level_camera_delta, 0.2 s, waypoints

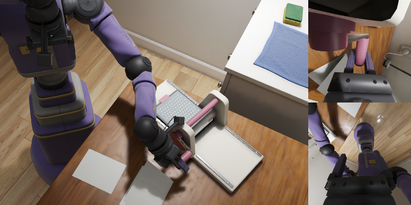R -190 548 504, 0 100 0, -96 0 -29, 68. L 136 865 386, 62 74 -26, 54 -64 -54, 21. Camera 932, 5 82 58, 100 -6 0

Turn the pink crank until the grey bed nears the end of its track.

R500500501500500500500 L502461499499501500498
